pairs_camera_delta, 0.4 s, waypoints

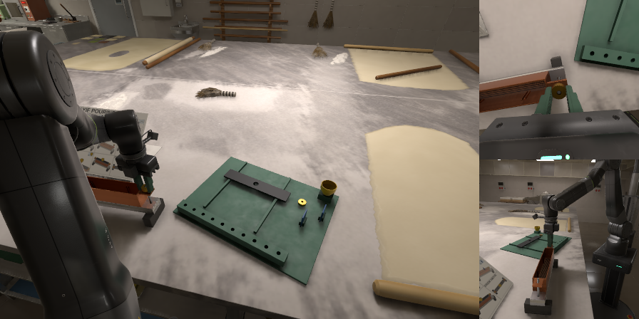R -302 88 757, 0 79 61, 96 18 -23, 25. Base. Camera 677, 0 -79 -61

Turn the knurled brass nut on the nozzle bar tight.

position x=+0 y=+0 z=+0 rotation rx=-0.1 ry=+38.4 rz=+29.3 grip=-25 | base forward=+0 left=+0 turn_left=+0.0
